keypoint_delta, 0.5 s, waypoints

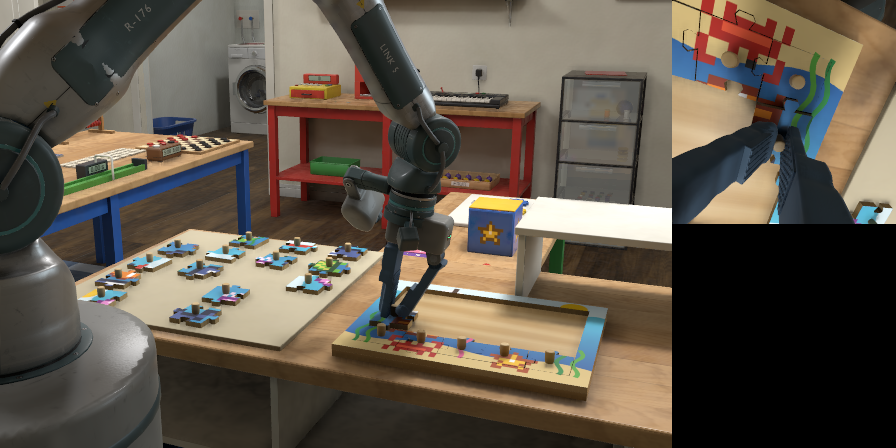R 77 423 1060, -16 99 5, -92 -16 36, 9. Base. Camera 461, 0 27 96, 100 0 0

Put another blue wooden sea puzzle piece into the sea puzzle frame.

R499503500493499504509502498 B500500500
